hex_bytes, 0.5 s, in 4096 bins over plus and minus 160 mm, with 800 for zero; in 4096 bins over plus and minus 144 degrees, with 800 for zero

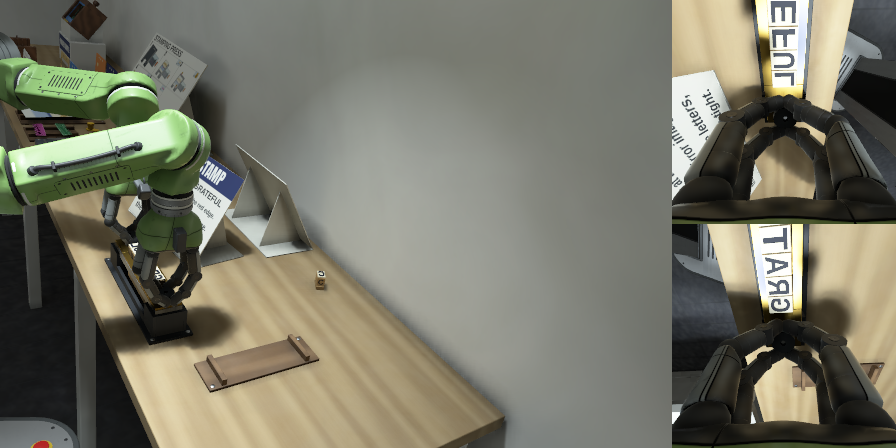R -179 529 763, 0 100 0, 85 0 53, 0, tips 19 -7 146, 18 5 146, -18 6 146, -18 -6 146. L -290 530 930, 0 100 0, -85 0 -52, 0, tips 20 5 146, 18 -6 146, -18 -2 144, -18 4 145. Base. Camera 600, 8 43 90, 98 -18 0

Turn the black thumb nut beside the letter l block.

800800800800800800D6580773182B8009208368009038398006F183A800800800800800800D477FD9188468006B386280069285A80095585A800800800
